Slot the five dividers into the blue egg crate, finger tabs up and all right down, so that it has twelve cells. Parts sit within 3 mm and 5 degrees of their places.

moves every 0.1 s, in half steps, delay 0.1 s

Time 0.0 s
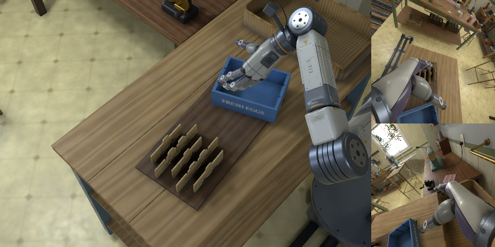C557 R585751545419546465463504593096t515488623i521606624m504606625r487607622l472604602e687775582 L515725444439559554542466584096t515512623i521394624m504394625r487393622l472396602e567713363

hold
R500496500 L500496500
R500484500e500484500 L500484500e500484500
R500468500e500466500 L500468500e500468500
R500454500e498456500 L500454500e502456500
R502452500e496456501 L502452500e502454502
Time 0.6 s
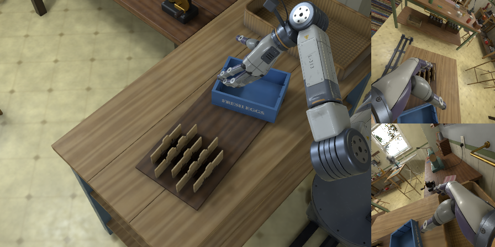C557 R585746545418546465463504593096t515488623i521606624m504606625r487607622l472604602e687771582 L515720444439559553542466584096t515512623i521394624m504394625r487393622l472396602e567710363

R500452500e498454500 L500452500e502454500
R500456500e500454500 L500456500e500456500
R500456500e500456500 L500458500e500458500
R500458500e500460500 L500460500e500460500
R500460500e500460500 L500460500e500460500
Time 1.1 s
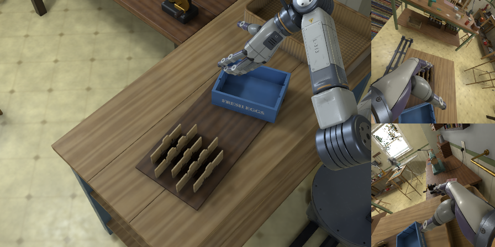C557 R586734545419546465463504593096t515488623i521606624m504606625r487607622l472604602e686759582 L515708444439559554542466584096t515512623i521394624m504394625r487393622l472396602e567697364

R500462500e502460500 L500460500e500460500
R500470500e506466499 L500468500e498466498
R500484500e506480497 L500482500e496478499
R500496500
hold
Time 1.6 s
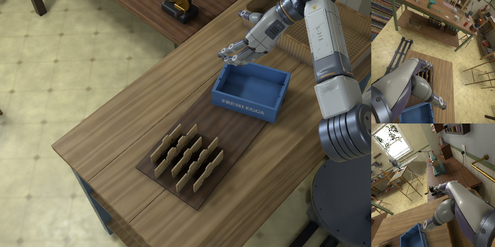C557 R586726545419546465463504593096t515488623i521606624m504606625r487607622l472604602e687750582 L515700444439559554542466584096t515512623i521394624m504394625r487393622l472396602e567688363

hold
hold
hold
L500500500
Li501500500r500513502l500503502
Li502500500m501500500r501546492l502524507
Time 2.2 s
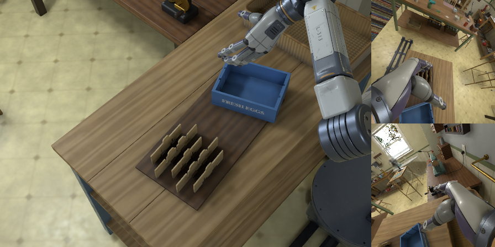C557 R586726545418546465463504593096t515488623i521606624m504606625r487607622l472604602e687750582 L515700444439559554542466584096t515512623i521394624m504394625r487394622l472396602e567688363

Li502500500m502500500r502560468l506556494
Lr502547450l507560465
Lr502519457l504535454
Lr501504477l501507468
Lr500500492l500499487
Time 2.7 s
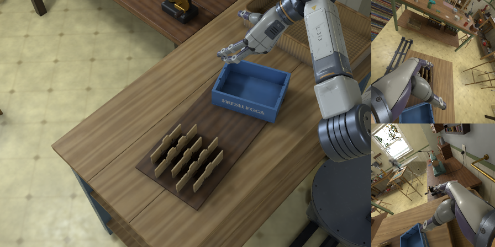C557 R586726545418546465463504593096t515488623i521606624m504606625r487607622l472604602e687750582 L515700444439559553542466584096t515512623i523394624m506394625r490460571l478462568e567688363

Lt500498501i500503501m500502500r500500497l501499495
L498504498496504501500t500488501i500515501m500512500
L495510497490508499500t500489501
L493518493484514500500t500487500i501511500m500512500
L491524491480518501500t500488500i501510500m500512500
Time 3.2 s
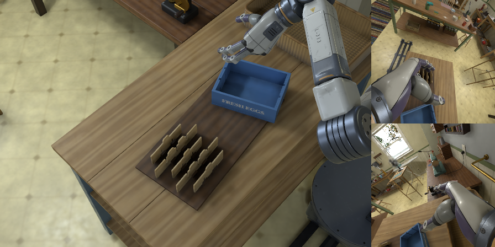C557 R586726545418546465463504593096t515488623i521606624m504606625r487607622l472604602e687750582 L515702443441561553545470584079t515501624i523409626m506405625r490460566l479461560e566689363

L488530489478520499500t500487500i500511500m500512500
L486532490474522500500t500486500i500511500m500512500e494532489
L486534490472524500500t500488500i500512500m500512500e504520487
L488534489472524500500t500490500i500507500m501512500e504520487
L488532489472524502500t500493500i500506500m501505500e498530488
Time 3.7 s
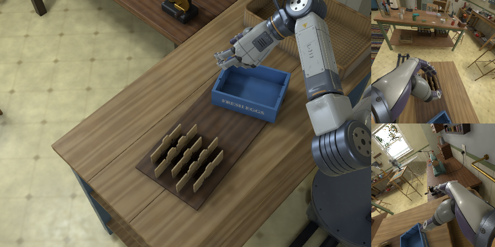C557 R585726545419546465463504593096t515488623i521606624m504606625r487607622l472604602e687750582 L512710440452573548562489578041t515481624i524426626m506424625r490460566l479461560e565697360

L488534489472526502500t500498500m500504500e497534492
L486534490472524500500t500501500i500501500m500501500
L486534490472524500500t500497499i500504499m500504499r500500499l500500499
L488534489472524500500t500499500i500502500m500501500r500499500
L488534489472524500500t500494499i499504499m500503499r500500499
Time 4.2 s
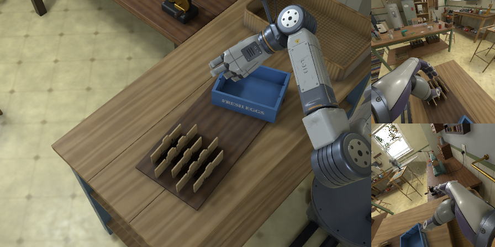C557 R585726545419546465463504593096t515488623i521606624m504606625r487607622l472604602e687750582 L509720437462585537579508561030t515476624i524432625m507431625r490460566l479461559e565704357

L488534489472524500500t500500501i500499500m500499500
L488534489472524502500r500500501
L489534491472524502500r500500501l500500501
L489534491472526500500
L489534491472524500500
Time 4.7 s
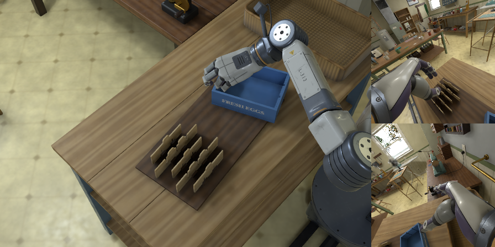C557 R586726545418546465463504593096t515488623i521606624m504606625r487607622l472604602e687750582 L506730434469593521590522538030t515476625i524431625m507430625r490460566l479461560e570701355

L488534489472524500500
L488536489472526500500
L489536491472524500500
L489536491472524500500
L489534491474524502500
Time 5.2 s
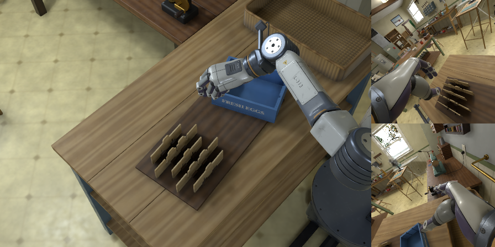C557 R586726545418546465463504593096t515488623i521606624m504606625r487607622l472604602e687750582 L503740431472596503596528509030t515476625i524431625m507430625r490460566l478461560e573698354

L489536491472526502500
L491536491472524500500
L489536491472524500500
L489536491472524500500
L489536491474524500500
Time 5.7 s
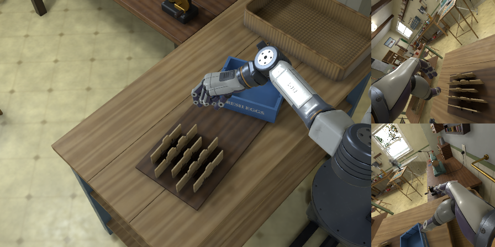C557 R586726545418546465463504593096t515488623i521606624m504606625r487607622l472604602e687750582 L500749428470594484594526479030t515476625i524431625m507430625r490460566l478461560e572695355

L490538489472526500500
L490536489472526502500
L491538491472524500500
L491544491472524500500
L491554491474524500500
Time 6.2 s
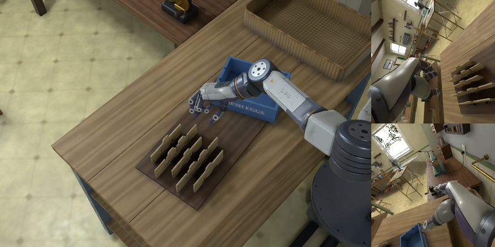C557 R586726545418546465463504593096t515488623i521606624m504606625r487607622l472604602e687750582 L497759425465588467586517452030t515476625i524431625m507430625r490460566l478461560e570694357

L491570491476522499500
L493590493478520501500
L495594495486514500500
L497584496492508501500
L500564498
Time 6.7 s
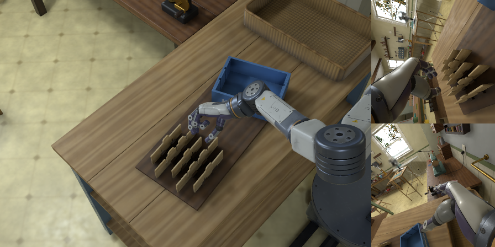C557 R585726545419546465463504593096t515488623i521606624m504606625r487607622l472604602e687750582 L495780422458580458577506436030t515476625i524431625m507430625r490460566l478461560e564701360

L500546500
L500528500
hold
hold
hold
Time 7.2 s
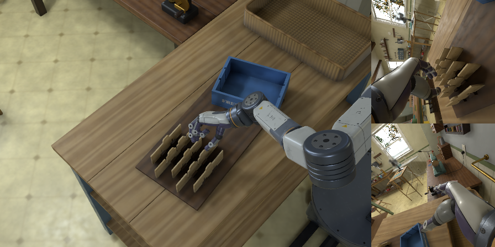C557 R585726545419546465463504593096t515488623i521606624m504606625r487607622l472604602e687750582 L495789422457580457576506435030t515476625i524431625m507430625r490460566l478461560e560708361

L502520498t500493499i500504500m500504500
L504542497
L504554497t500494499i500505500m500504500
L501554496t500496500i500505500m500504500
L502544498i500505500m500504500
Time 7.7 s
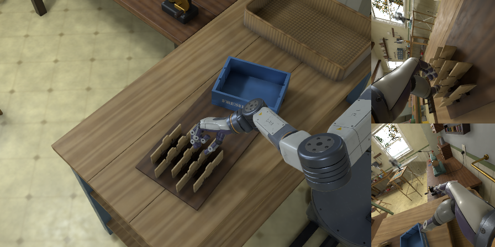C557 R585726545419546465463504593096t515488623i521606624m504606625r487607622l472604602e687750582 L495798421457580457576506435019t515469624i524436625m507435625r490460566l478461560e559712361

L502530500t500497500i500505500m500504500
L500514500t500496500i500505500m500504500
Li500505500m500504500
Lt500496500i500505500m500505500
Lt500496500i500505500m500505500
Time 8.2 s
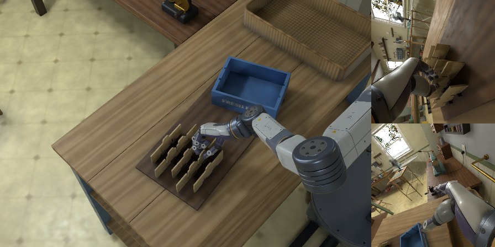C557 R586726545419546465463504593096t515488623i521606624m504606625r487607622l472604602e687750582 L495803421457580457576506435007t515464624i524444625m507441625r490460566l478461560e557717362

Lt500496500i500505500m500505500
L500498500t500501500i500501500m500505500
L500480500t500497499i499503499m500501500
L500460500t500490497i498505498m499502498r500500498l500500498
L503436504t501484494i498507497m499504497r500500497l501500497
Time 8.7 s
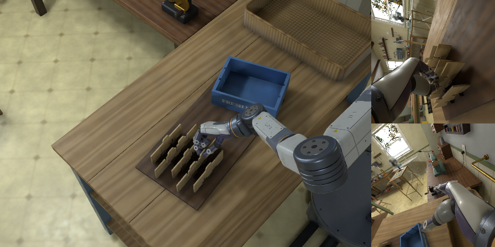C557 R585726545419546465463504593096t515488623i521606624m504606625r487607622l472604602e687750582 L495800421457580457576506435001t515463625i524447626m507446625r490460566l478461560e558716362

L507420507500500498500t502483494i498508497m499506497r500500497
L514408516500504498500i498508497m500507497r500500497l501499497
L522410527500508500500t502485495r500500497
L534440538500520500500r500500497l500500498
L541478547502530498500r500500497l500500498
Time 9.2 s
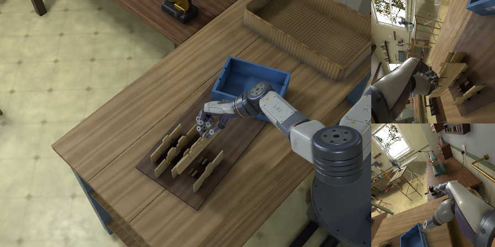C557 R586726545418546465463504593096t515488623i521606624m504606625r487607622l472604602e687750582 L499779426455580460573506432000t515461624i524447626m507446625r490460561l479460555e563703360

L543496549502536498500
L543498551500538498500m499507496r500499497l500499498
L545498550500538498500
L545500550501536496500
L543500549501536496500r500499499l500499498
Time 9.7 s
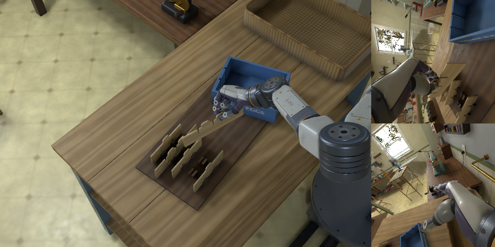C557 R586726545419546465463504593096t515488623i521606624m504606625r487607622l472604602e687750582 L511777440446581476546505411000t515461624i524447626m506446625r490459557l478459553e565699359

L543500549502538498500
L543500549502538498500
L543498549502536498500r499499499
L543498549502536498500e489494512
L543500551502538498500
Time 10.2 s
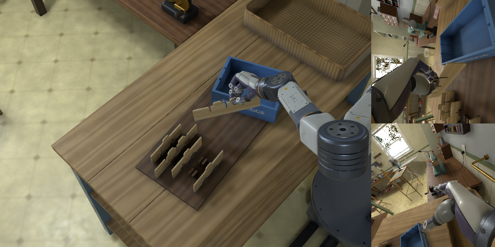C557 R586726545418546465463504593096t515488623i521606624m504606625r487607622l472604602e687750582 L522777454443582496514505401000t515461624i524447626m506446625r490458556l478458551e564698360

L541500549500538498500
L539500549500536498500
L539498547502536498500
L539498547502536498500
L536498541502532498500
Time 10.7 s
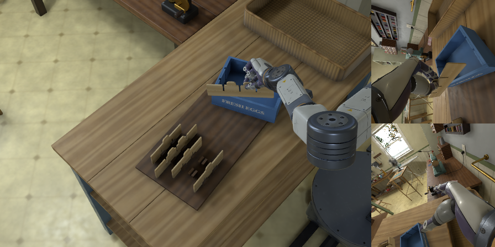C557 R585726545419546465463504593096t515488623i521606624m504606625r487607622l472604602e687750582 L533777468446583516480505402000t515461624i524447626m506446625r490458556l478458551e560697365

L531500536502526498500
L524500531502522498500
L520504526500520498500
L512510516500514498500
L507512509
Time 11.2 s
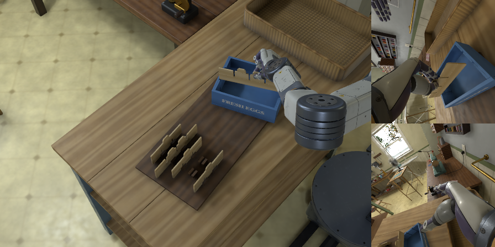C557 R586726545418546465463504593096t515488623i521606624m504606625r487607622l472604602e687750582 L541778477452584527459506409000t515461624i524447626m506446625r490458556l478458551e554692374

L505508503502502500500
L502504500
L500500500500502500500
L500500500
hold
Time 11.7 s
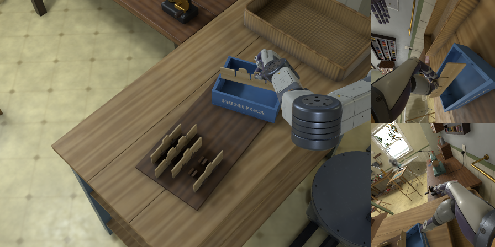C557 R586726545418546465463504593096t515488623i521606624m504606625r487607622l472604602e687750582 L542779478454584528457506410000t515461624i524447626m506446625r490458556l478458551e553694375

Lr500499500l501501502
hold
hold
Ll501501501
hold
Ll501501501
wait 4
L500504502505496503500
L502510502509492507500
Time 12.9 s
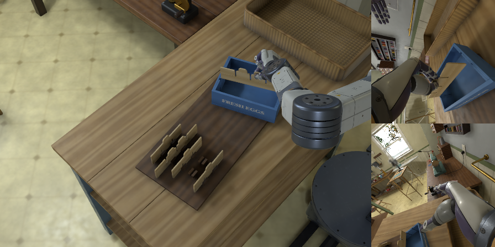C557 R586726545418546465463504593096t515488623i521606624m504606625r487607622l472604602e687750582 L541779478453584528457506410000t515461624i524447626m506446625r490457557l479460553e553694375

L502512500509494505500
L500512500
L500518502
L500520502
L496516501500498502500
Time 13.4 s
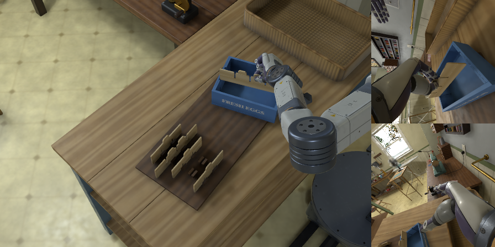C557 R586726545419546465463504593096t515488623i521606624m504606625r487607622l472604602e687750582 L542783478450581531460509409000t515461624i524447626m506446625r490457557l479460553e553707369

L494512501
L498516498503500506500
L504522497505500509500
L506528499505500509500
L504534499
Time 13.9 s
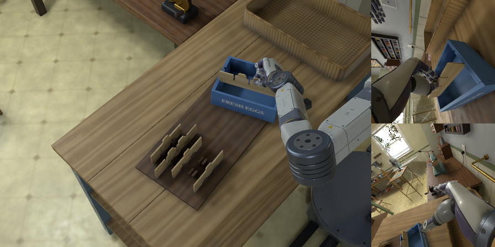C557 R586726545418546465463504593096t515488623i521606624m504606625r487607622l472604602e687750582 L542787478446577532460510409000t515461624i524447626m506446625r490457557l479460553e553717366

L504536497
L502534498
L502528500
L502526502e515554492
L500526500
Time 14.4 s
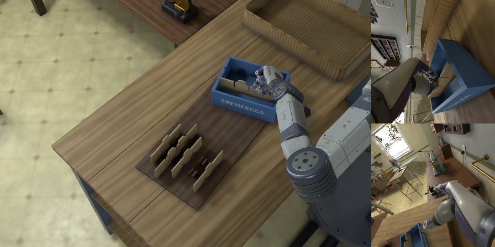C557 R586726545419546465463504593096t515488623i521606624m504606625r487607622l472604602e687750582 L542796478445577533460510409000t515461624i524447626m506446625r490457557l479460553e556731364

L500526500
L500520500
L500516500
hold
L500502500
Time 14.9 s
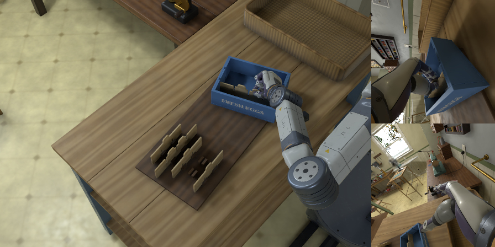C557 R586726545418546465463504593096t515488623i521606624m504606625r487607622l472604602e687750582 L542802478445577533460510409000t515461624i524448626m506446625r490457557l479460553e558740363

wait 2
L500500500t501492498i499504499m500503499l500501501
L500496500t501500500i500501500m500501500l500500501
L500478500t500502500i500498500m500498500l500499500
L498458498t500504500i500495500m500496500l500499500
L491442495500496500500t500510499i500487500m500489499r500501502l501500501
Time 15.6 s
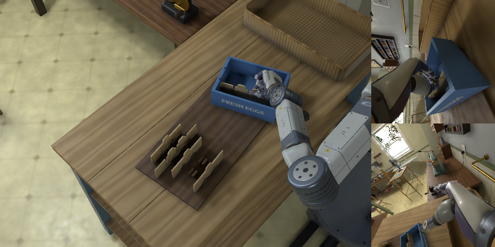C557 R585726545419546465463504593096t515488623i521606624m504606625r487607622l472604602e687750582 L542800478445577533460510409002t515463625i524446626m507445625r490457556l478460553e558738363

L487436492500492500500t500513500i500482499m500486500r500500504l500500502
L473450483500482500500t500509500i500489499m500490500r500502505
L447472467500468498500r500500504l500500502
L438494458499462496500r500500502
L433502455500462498500i500501500r500500502l501500502
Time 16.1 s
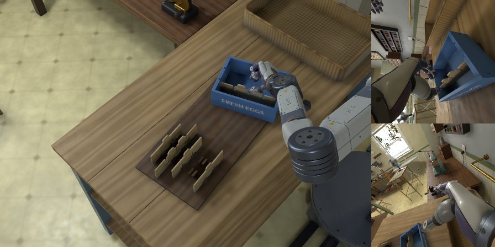C557 R586726545418546465463504593096t515488623i521606624m504606625r487607622l472604602e687750582 L536787474441577525472509404029t515475624i524430625m507431625r490459561l478460555e554713366

L433504457498462498500r500500502
L434502459498462498500r500500502l500500502
L436502458498460500500
L436502458500462500500r500501501
L436502458500462498500r500501501l501500501
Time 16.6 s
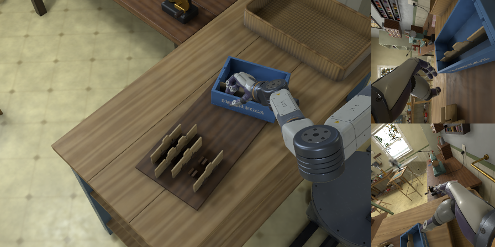C557 R586726545418546465463504593096t515488623i521606624m504606625r487607622l472604602e687750582 L517788461438578502508509401030t515476624i524431625m507431625r490458564l478460558e556710365

L434502459498462498500
L434502459498462498500r500501501l501501501
L434502459498462498500
L434502459498462498500
L434502459500462500500
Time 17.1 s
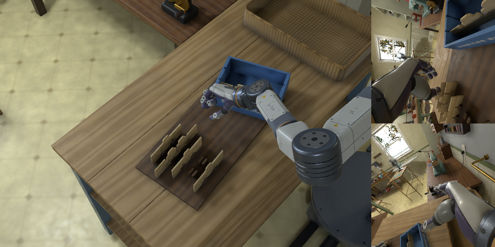C557 R586726545418546465463504593096t515488623i521606624m504606625r487607622l472604602e687750582 L500788449443579480542507410030t515476624i524431625m507431625r490460566l479461560e555713364

L436502458500462500500
L438500462498464500500
L445502467498470498500
L456508472500476498500
L469514480500482500500
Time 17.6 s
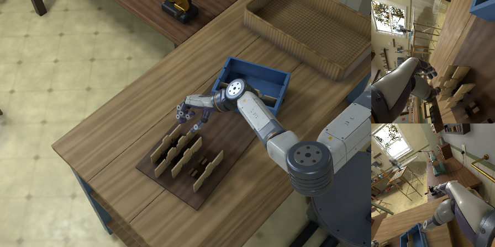C557 R586726545419546465463504593096t515488623i521606624m504606625r487607622l472604602e687750582 L483789437454580462570506429030t515476624i524431625m507431625r490460566l479461560e554728365

L482522488498490502500
L493518495498496502500
L498510498
hold
L500500502
